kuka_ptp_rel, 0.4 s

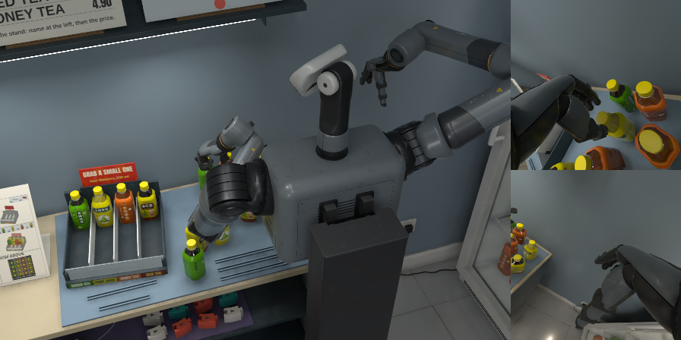R joints 49 130 -42 128 -73 47 -153, 441 -299 497, 0 0 -100, 100 -1 0, 96, tips 17 -13 122, 29 106 123, 6 107 125, -18 107 121. L joints 28 12 -35 80 -11 -93 85, 618 157 184, 0 1 -100, -66 -75 -1, 40, tips 16 -18 124, 26 -75 124, 6 -75 124, -13 -40 67. Torso joints 916. Camera -858 415 1476, 73 -20 -66, -28 -96 -3

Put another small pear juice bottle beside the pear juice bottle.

L: PTP_REL {A1 -0.87, A2 -0.41, A3 -0.41, A4 -3.09, A5 -0.12, A6 3.63, A7 1.40}
L: GRIP(19.3)
L: SET_thumb({thumb_x -0.1, thumb_y -7.8, thumb_z 0.0})
L: SET_index({index_x -1.3, index_y 12.1, index_z 0.0})
L: SET_middle({middle_x 0.0, middle_y 10.4, middle_z 0.1})
